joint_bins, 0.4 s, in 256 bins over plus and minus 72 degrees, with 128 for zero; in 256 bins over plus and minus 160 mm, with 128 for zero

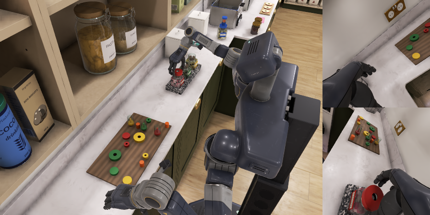R joints 61 85 -74 41 112 -95 -85, 524 -461 132, 0 0 -100, 38 92 0, 68, tips 15 5 125, 24 88 125, 6 89 126, -10 41 66, -22 40 59. L joints 103 72 -38 110 89 -107 -2, 300 456 260, 0 0 -100, -100 0 0, 96, tips 15 12 123, 21 -106 124, 4 -106 125, -13 -107 122, -28 -104 102. Torso joints 620. Base. Camera 37 760 1047, 32 -66 -68, -90 -44 0

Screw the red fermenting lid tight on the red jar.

119 130 128 113 127 117 109 149 128 132 128 128 122 128 128 122 128 128 128 128 128 128 128 128 128 128 128 128 128 128 255 128 128 128 128 128 128 128 128 128 128 128 128 128 128 128 128 128 128 128
